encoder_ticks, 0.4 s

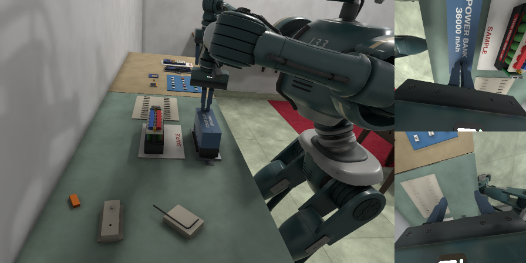R joints 72 92 -53 127 -78 105 -52, 300 -380 181, -1 0 -100, -100 1 1, 64. L joints 100 -3 -98 96 -80 81 -3, 333 -107 100, 0 0 -100, 98 -18 0, 5. Torso joints 324. Base. Camera 488 665 417, -16 -87 -46, -99 12 11
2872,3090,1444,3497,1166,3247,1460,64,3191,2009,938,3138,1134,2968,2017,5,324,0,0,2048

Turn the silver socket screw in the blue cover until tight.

2871,3090,1443,3497,1165,3246,1460,64,3171,2009,955,3133,1119,2990,1385,0,324,0,0,2048
